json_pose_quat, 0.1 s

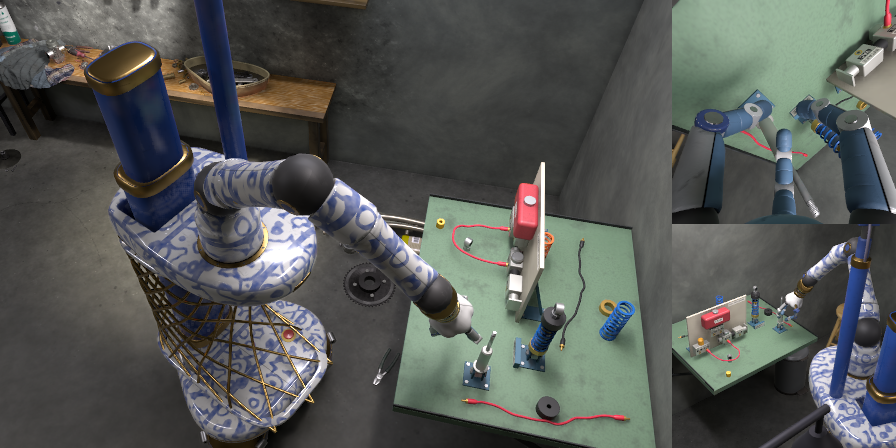R 574 157 794, 18 42 -89, 63 65 43, 30, tips 0 -23 147, 20 12 147, -20 12 146. Base. Camera 743 -520 1923, -38 51 -77, 80 60 0
{"arm": {"position": [0.574, 0.157, 0.794], "rotation": [0.010, 0.350, 0.907, 0.234], "gripper": 0.030, "thumb": [0.000, -0.023, 0.147], "index": [0.020, 0.012, 0.147], "middle": [-0.020, 0.012, 0.146]}, "base": [0.000, 0.000, 0.000]}

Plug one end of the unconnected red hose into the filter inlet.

{"arm": {"position": [0.588, 0.126, 0.789], "rotation": [-0.012, 0.233, 0.952, 0.199]}}
